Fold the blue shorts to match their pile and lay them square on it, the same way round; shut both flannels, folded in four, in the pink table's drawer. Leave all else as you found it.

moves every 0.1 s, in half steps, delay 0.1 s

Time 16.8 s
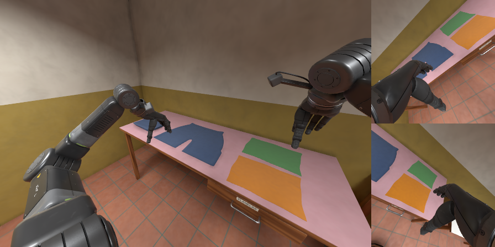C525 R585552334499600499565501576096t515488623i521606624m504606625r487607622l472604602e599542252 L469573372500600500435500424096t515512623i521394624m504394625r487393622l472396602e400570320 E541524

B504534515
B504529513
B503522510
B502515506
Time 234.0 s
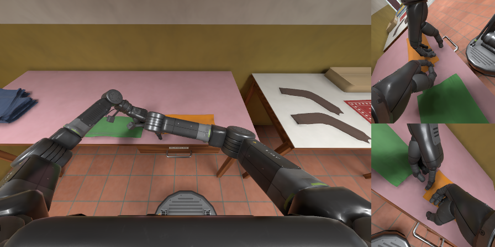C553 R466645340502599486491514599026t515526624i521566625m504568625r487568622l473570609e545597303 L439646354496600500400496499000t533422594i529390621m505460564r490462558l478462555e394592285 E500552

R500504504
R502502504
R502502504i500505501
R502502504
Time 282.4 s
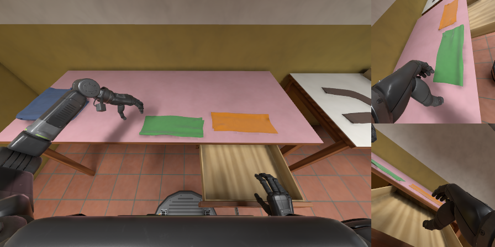C553 R571637281491568572496427568073t515503624i521590625m504590625r487591622l473591608e636571232 L432622357500600500415500447073t515497624i521410625m504409625r487409622l473411609e382586276 E500552

R489482611496490500500 L527504513500512500500
R489482601496490498500 L527504511500512500500
R486486587494488498500 L527504511500512500500
R484486577492486496500 L527502511500512500500
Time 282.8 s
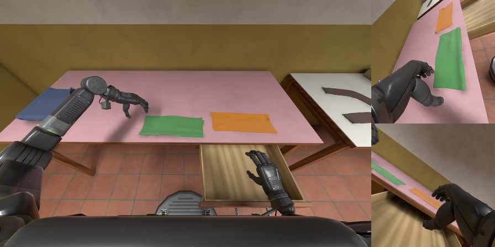C553 R567634302486571569490430570073t515503624i521590625m504590625r487591622l473591608e636569237 L438623359500600500411500454073t515497624i521410625m504409625r487409622l473411609e386587281 E500552

R481486567488480495500 L525504511500512500500
R477486561486476491500 L527504511500512500500
R471486557484474491500 L527504511500512500500
R467486556484472491500 L527504511500514500500
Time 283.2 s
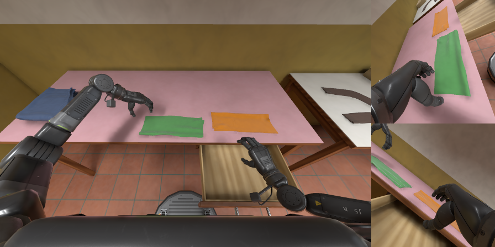C553 R561632315480579558473439574073t515503624i521590625m504590625r487591622l473591608e637566240 L443624362500600499407499463073t515497624i521410625m504409625r487409622l473411609e391588286 E500552

R462486554484472491500 L527506511500514500500
R458488552483472489500 L527506511500512500500
R454488548484474491500 L526506509500512500500
R450488546484474491500 L526506509500512500500
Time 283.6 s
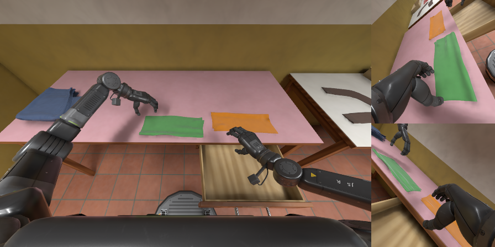C553 R553630323477586546457448574073t515503624i521590625m504590625r487591622l473591608e636570244 L448625364499600499404499471073t515497624i521410625m504409625r487409622l473411609e396588290 E500552

R446488543484472491500 L526506509500512500500
R444490541484472491500e488500583 L528506509502512498500
R442490539482472491500e482492593 L528508509502512498500
R440490539481472489500e477486599 L528508507500512500500
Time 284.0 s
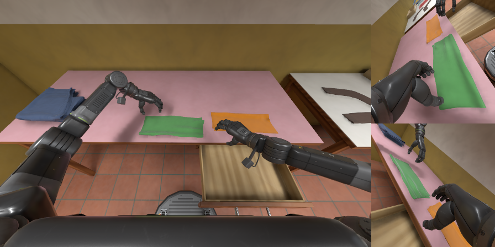C553 R541629331475592532440460569073t515503624i521590625m504590625r487591622l473591608e632572259 L454627366500600500402500479073t515497624i521410625m504409625r487409622l473411609e401589294 E500552

R438490535483470489500e471476601 L528508505500512500500
R437492531483470489500 L530508505500512500500
R437492529485472489500 L530508503500512500500
R435494525487472489500 L530508501500510500500
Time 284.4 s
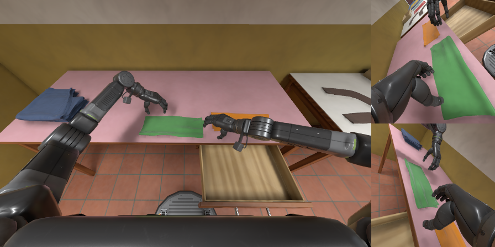C553 R527628337479597515422474557073t515503624i521590625m504590625r487591622l473591608e624567279 L461629368500600499401500488073t515497624i521410625m504409625r487409622l473411609e407589298 E500552

R431498523491470488500 L530508501500508500500
R429502521493470488500 L532508500500506500500
R423506520493470488500 L534508500502506500500
R423510520495470488500 L532510500502504500500
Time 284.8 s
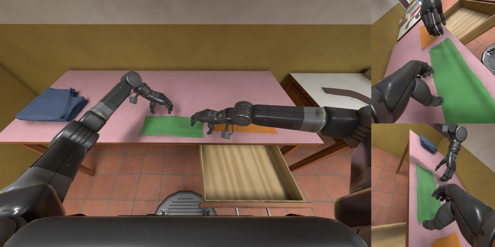C553 R512629341485599506410483541073t515503624i521590625m504590625r487591622l473591608e611561296 L467632369500600500400500493073t515497624i521410625m504409625r487409622l473411609e412589300 E500552

R419512518495468488500 L534512498500504500500
R415514516495468488500 L534512498500506500500
R411514514495470488500 L536512498500506500500
R410518512495470488500e400518553 L534512498500506500500
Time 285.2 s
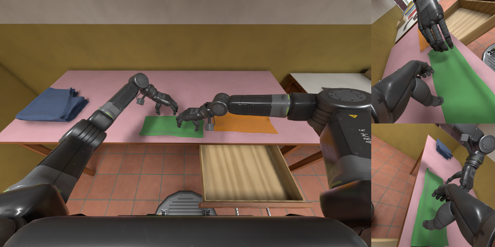C553 R498632343492600502403492523073t515503624i521590625m504590625r487591622l473591608e593561308 L474634369500600500400500496073t515497624i521410625m504409625r487409622l473411609e418590302 E500552

R414518510497472488500 L534512496500504500500
R424516508498474490500 L530510497502504500500
R442512505498482492500 L524508497
R458508502500486496500 L516506497500502500500
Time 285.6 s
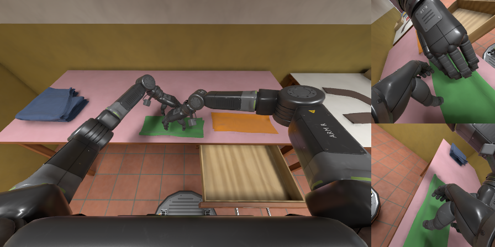C553 R483636344499600498400499505073t515503624i521590625m504590625r487591622l473591608e575565314 L480637369500600500400500499073t515497624i521410625m504409625r487409622l473411609e423591303 E500552

R478504499500492498500 L510502498
hold
hold
hold
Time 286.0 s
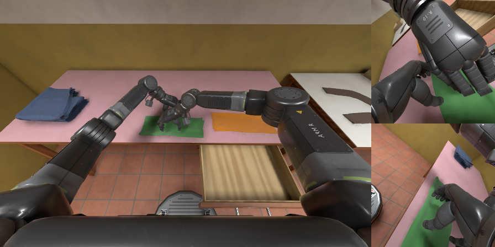C553 R480636344500600498400500502073t515503624i521590625m504590625r487591622l473591608e571566315 L481637369500600499400500499073t515497624i521410625m504409625r487409622l473411609e424591304 E500552

hold
hold
R502498496 L500496494
hold
L500496494
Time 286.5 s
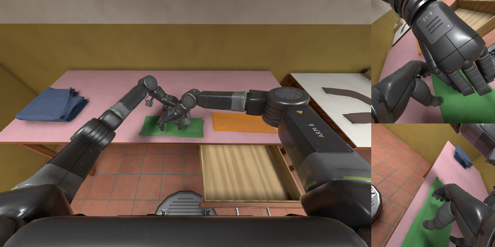C553 R480636344500600498400500502073t515503624i521590625m504590625r487591622l473591608e571566315 L481637369500600499400500499073t515497624i521410625m504409625r487409622l473411609e423591303 E500552

hold
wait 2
R500500498 L502500498
R500502498 L502502498
R500508496502500500500 L502506498
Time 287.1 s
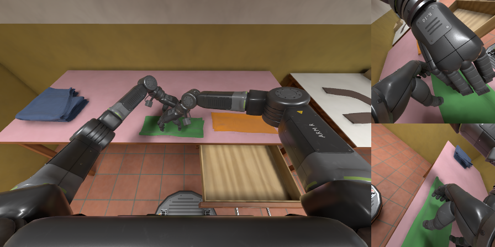C553 R480637344500600498400500502073t515503624i521590625m504590625r487591622l473591608e571567315 L481637369500600499400500499073t515497624i521410625m504409625r487409622l473411609e423591303 E500552

R500510496502498500500 L502508500
R500514496 L502512500
R500514498502498500500 L500514498502500500500
R500514498 L500514498
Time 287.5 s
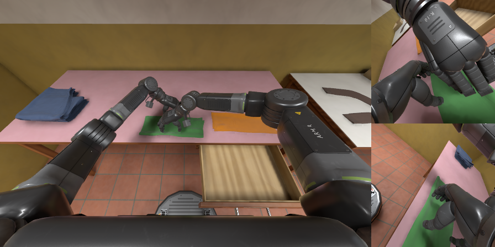C553 R480640343500600499400500501073t515503624i521590625m504590625r487591622l473591608e570569314 L481640369500600500400500499073t515497624i521410625m504409625r487409622l473411609e424592303 E500552

R500512498502498500500 L500510498
R500510498 L502506500
R500506498 L502504498
hold
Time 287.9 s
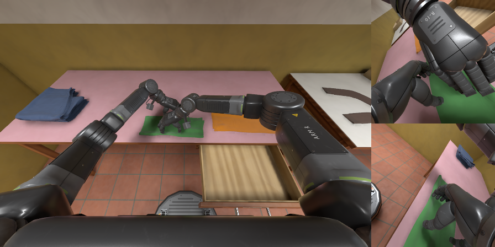C553 R480642343500600500400500500073t515503624i521590625m504590625r487591622l473591608e570570314 L481642369500600500400500499073t515497624i521410625m504409625r487409622l473411609e424593303 E500552

L500500498
hold
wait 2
R502502498 L502500498
R502508498 L502506498
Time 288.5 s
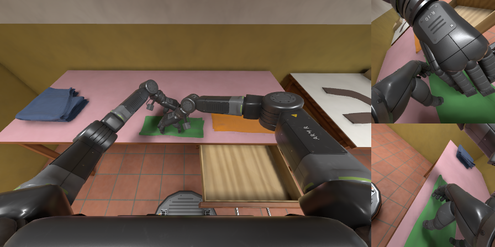C553 R479642343500600500400500500073t515503624i521590625m504590625r487591622l473591608e570570314 L481643369500600500400500499073t515497624i521410625m504409625r487409622l473411609e425593303 E500552

R502514498 L502512498
R500514498 L500516498
R500516498 L500516498
R500516498 L500514498
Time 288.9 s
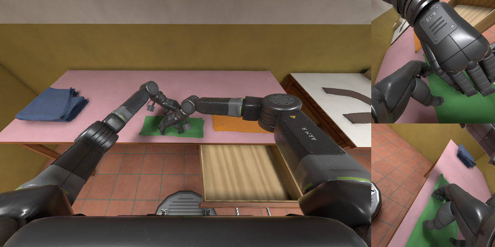C553 R480646343500600500400500500073t515503624i521590625m504590625r487591622l473591608e569573314 L481646369500600500400500499073t515497624i521409625m504409625r487409622l473411609e426594302 E500552

R500514498 L500512496
L500510496
R502510498i500501500m500502501 L500508498t500499500
R502508500 Li501499500
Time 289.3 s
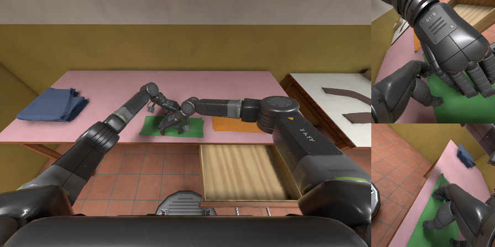C553 R479646344499600501400499500073t515502624i521590625m504589624r487591622l473591608e569574314 L481646370501600501400501499073t515498624i520410625m504410625r487409622l473411609e426594303 E500552

L498506498
R504506498m500503502
Rt500502501i499501501 Lm500499501
Lt501498501
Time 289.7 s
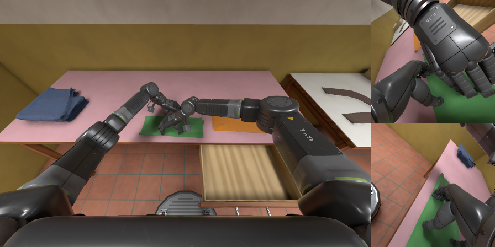C553 R479646344499600501400499500073t515502624i521591625m504590625r487591622l473591608e569573314 L481646370501600501400501499073t515498624i521410625m504409625r487409622l473411609e426594303 E500552

R502506498m500503501
Ri500502500m500501501r500499500l499500500
Rt500505500i500499500m500499500r500496500l500497501
Rt500513500i500495500m500496500
Rt501520499i500490500m500494499 Li500499501
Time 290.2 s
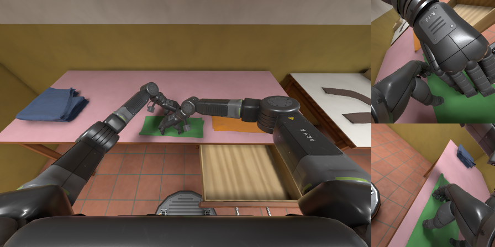C553 R479646344499600501400499500071t515505625i521591626m504589625r487588622l473588609e569573314 L481646370500600501400500499073t515497625i521409625m504409625r487409622l473411609e426594303 E500552

Rt501516499r500497500l500499500
Rt501510499i500493500m500494500r500494500l500496499 Lt500501500
Ri500494499m500493500r500491500l499493499 Lt500497500i500502500m500501500r500506500l500502500
Rt500500499r500491500l499493499 Lt500491500i500506499m500503499
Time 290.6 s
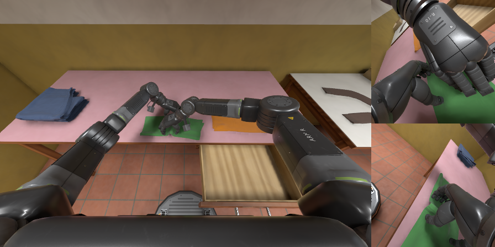C553 R479646344500600501400500500049t515520624i520584626m504582625r487583622l473583610e569573314 L481646370501600501400501499073t515497625i521409626m504409626r487409622l473411609e426594303 E500552

Ri500495500m500495500r500493500l499494499 Lt501484500i500509500m500505500
Rt500501500i500496500m500496500r500495500l500496500 Lt501483500i500510500m500506500r500503500l499499499
Rt500500501i500497500l500497500 Lt501490499m500505500r500505500l499501499
Rt500499501r500497500l500498500 Li500507500m500506500r500508500l499504498
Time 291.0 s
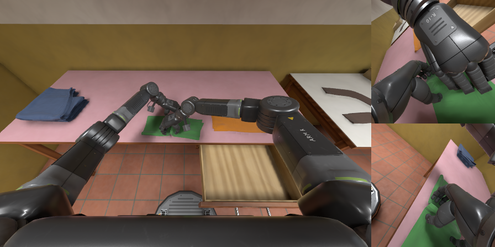C553 R479646344500600500400500500043t515520624i520579625m504576625r487574622l473576609e569573314 L481646370500600501400500499053t515483625i521417626m504415625r487415622l474417611e426594303 E500552

Rl500498500 Lt500499499i500507499m500506499r500509500l499505498
Rm500499500r500498500l500498500 Lt499501500i500506500m500505500l499504498
Lm500503500r500505500l499503499
Rr500499500 Lm500502500
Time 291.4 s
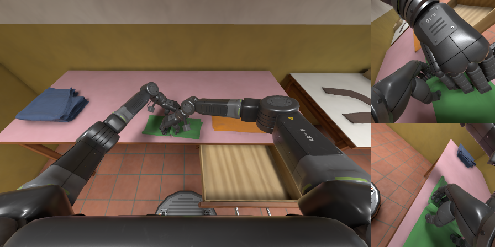C553 R479646344500600500400500500042t515520624i520578625m504575625r487571622l473573609e569573314 L481646370501600500400501499046t515482624i521421625m504421625r487425622l472424609e426594303 E500552

Rm500499501l500499500 Li500503500m500502500r500503500l500502500
Ll500502500
Rt501502500i501497500m500498500 Lt500498500i500505500m500502500
Rt501514497i500491499m500495499r500499500l500499500 L496506498t501486498i500511499m500505500r500501500
Rt503527492i500484497m500491498 Lt502472493i500518497m500509498
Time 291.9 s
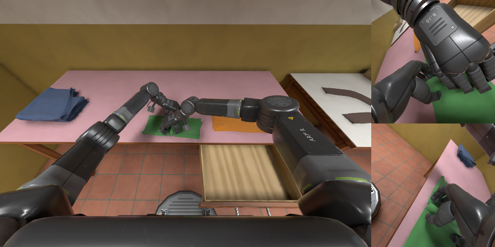C553 R479646344500600501400500500040t515521624i521577625m504574625r487571622l473572609e569573314 L481646370501600500400501499043t515481624i521423625m504424625r487428622l472427609e426594303 E500552

Rt504534487i500480495m500489497r500498500l500498500 Lt503465487i499522494m500512497r500503500l500503500
Rt503525490i500484496m500490498r500496500l500496500 Lt503473489i499518495m500512497r500506500l500506500
Rt501514495i500489498m500492499r500494500l500494500 Lt502485494i500512497m500509499r500507500l500507500
R502504496t501512495i499488497m500493499r500494500l500494500 L498502496i500513497m500507500r500507500l501506500
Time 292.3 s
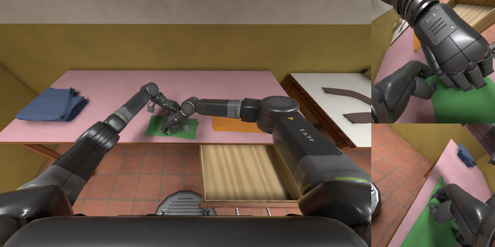C553 R479646344500600500400500500000t517547617i521562623m504562623r487567622l473569609e569573314 L481646369500600500400500499001t517454617i520439622m504438622r487433622l472431609e426594303 E500552

Rt502514494i499486496m500492499r500494500l500494500 L498504498t502485493i500515495m500506499r500506500l501506500
Rt502515493i499485495m500492498r500495500l500495500 Lt502483492i499517495m500506499r500505500l500506500
Rt502516493i500484495m500492498 L498506498t502482491m500506498r500504500
Rt502517492i500483495m501491497r500497500l500497500 Li499518494r500503500l500503500
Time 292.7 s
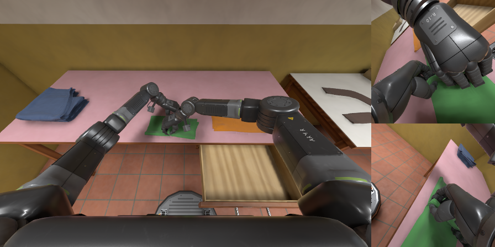C553 R479646344500600500400500500000t517547618i520562624m504560624r487560622l473562609e569573314 L481646370500600500400500499000t518454619i521440624m504443623r487441622l472439609e426594303 E500552

Rt502518491i500483494 Lt502480490i499519493m500506498r500503500l500503500
Rt502519490i499482493m501490496r500497500l500497500 L498506498r500503499
Li500520493l500502500
R502506496 Lt502479489m501505499r500502500l500502500
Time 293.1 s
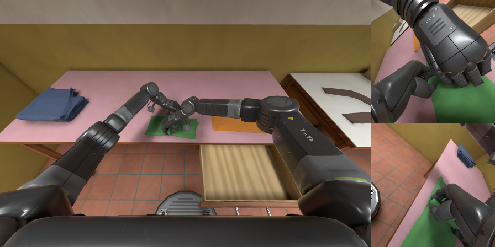C553 R479646344500600500400500500000t517547619i521562624m505559624r487557622l473559609e569573314 L481646370501600500400501500000t517454619i519440625m504445622r487444622l472442609e426594303 E500552

Ri500481493 L498506498t502478489i500521492r500502500
Lt501477488i498521491m501505498r500502500l500502500
Rt502520490m500490496 L498506496i498522491m500505498r500502500
Rr500499500l500499500 Lt501477487m500506498l501502500
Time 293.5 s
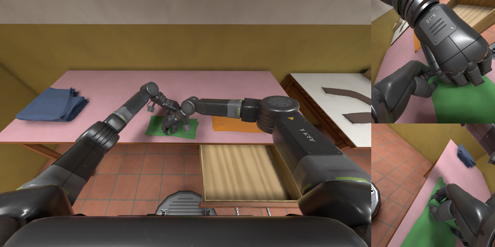C553 R479646344500600500400500500000t517547619i522561625m505559625r487556622l473558609e569573314 L481646370501600500400501499000t519454620i523440625m505447623r487447621l472445609e426594303 E500552

R502506496i498481493m500489496 Lr500501500
Rt502521489r500499500 L498504498t500476487i491520492r500502500l500502500
Rr500499500l500499500 L498504496m500507497
R502506496i498480492m501489495r500498500 L498506498i492521491
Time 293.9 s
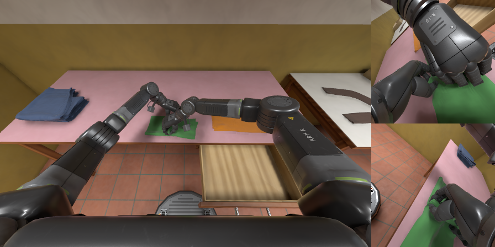C553 R479646344500600500400500500000t517547619i521561625m504558625r487555622l473557609e569573314 L481646370500600500400500499000t517453620i524441626m504448623r487449622l472447609e426594303 E500552

Rt502522488l500499500 Lt503476487i498524490r500501500l500501500
Ri499479492 L498506500i500525490
Rm500489495
hold
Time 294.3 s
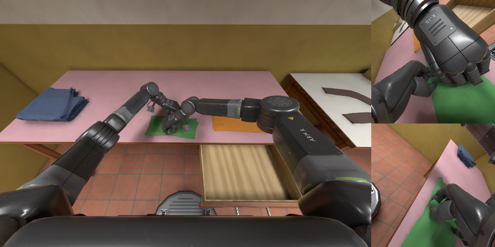C553 R479646344500600500400500500000t517547620i520561625m504558625r487554622l473556609e569573314 L481645370501600500400501500000t517453621i520440626m503448624r487450622l472448609e426594303 E500552

Rl500499500 L498504498t503475486m501507497r500501500l500501500
Rm501489495
R502506496 Li499526489
Lt503474485
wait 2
R502502496 L498502498m501507496
R502496496 L498498498
R502490496t503523488 L498490498
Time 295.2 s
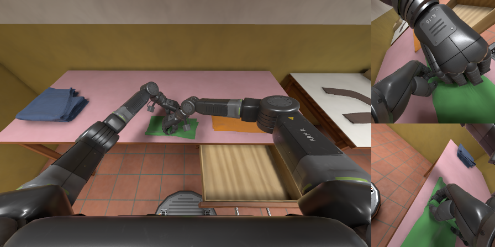C553 R479646344500600500400500500000t517547620i521561625m504558625r487554622l473555609e569573314 L481645370500600500400500499000t517453621i521440627m503448624r487451622l472449609e426594303 E500552

R502482496 L498480498
R500472496m500488495r500499500 L498472498r500501500
R500468494500498500500t503523487i499478491l500499500 L500470498
R502468494r500498500 L500470498
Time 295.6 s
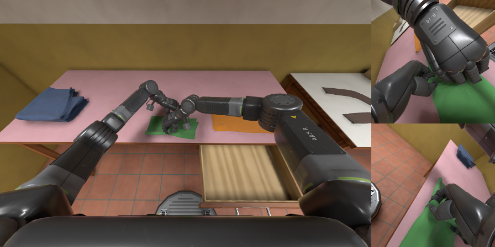C553 R479642343500600500400500500000t517547620i520561626m504558626r487553622l473555609e570570314 L481642369500600500400500499000t517453621i521440627m503449624r487451622l472449609e424592303 E500552

R502468496t503524487m501487494 L500468498
R500468498 L500468498
R500468498i501477491l500499500 L500468498
R500472496 L500472500
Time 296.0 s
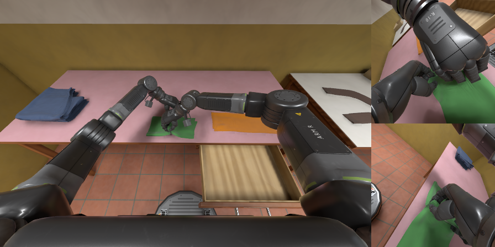C553 R480636343500600500400500499000t516547620i519562626m503557626r487552622l473554609e571567314 L481636369500600500400500499000t517453621i521440627m503449624r487452622l472449609e423591303 E500552

R502476496 L500476500
R502482496 L502482498
R502486498t504525486e500488502 L502484498
R500490498
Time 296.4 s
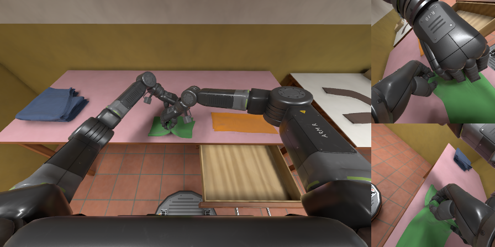C553 R480632343500600500400500499000t516547621i519561626m503557626r487552622l473554609e572565315 L481632369500600500400500499000t517453621i521440627m503449624r487452622l472449609e422589304 E500552

hold
R500498496
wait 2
R502492498 L502492498
R502484498 L502484498
